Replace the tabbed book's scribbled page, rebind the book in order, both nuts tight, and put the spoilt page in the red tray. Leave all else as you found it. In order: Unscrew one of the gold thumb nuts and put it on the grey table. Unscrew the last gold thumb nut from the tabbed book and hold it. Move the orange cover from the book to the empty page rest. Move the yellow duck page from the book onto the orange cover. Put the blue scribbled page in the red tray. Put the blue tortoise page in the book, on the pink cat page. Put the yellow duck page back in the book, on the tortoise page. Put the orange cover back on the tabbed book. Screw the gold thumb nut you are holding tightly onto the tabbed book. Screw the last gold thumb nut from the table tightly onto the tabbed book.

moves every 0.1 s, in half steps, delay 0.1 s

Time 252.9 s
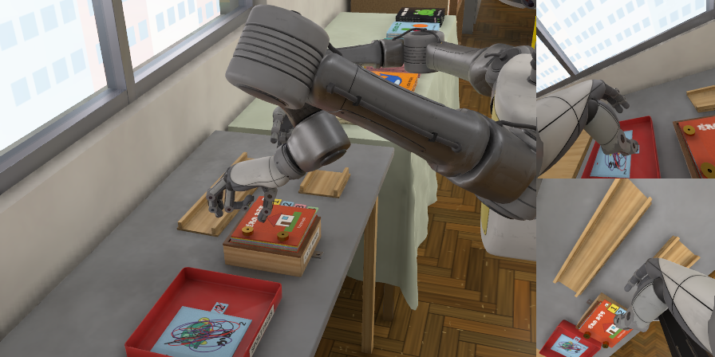C528 R493665600470541414513591538033t513517634i516585635m507547580r489543571e592623644 L476653507477595520597524500065t512490634i526409636m507409635r489457571e498556432

done
